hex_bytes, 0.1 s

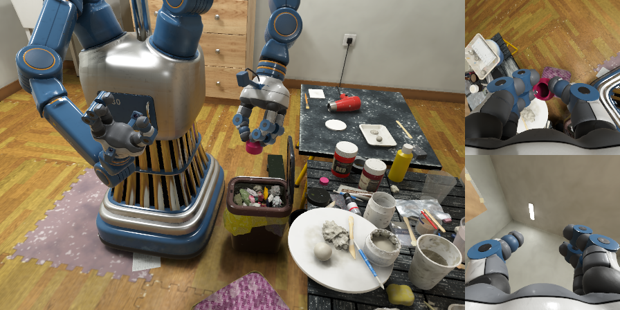R -198 288 511, 35 -86 -37, -90 -42 12, 52, tips 0 -38 116, 15 37 117, -15 36 117. L 49 350 557, -26 80 -54, -75 18 63, 13, tips 0 19 116, 15 -13 115, -15 -20 118. Camera 777, 1 59 81, 100 -1 0

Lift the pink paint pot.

80A89582278784C91C8BE80080080080080080080080080093A8697C677382B884FFF80080080080080F800800800800
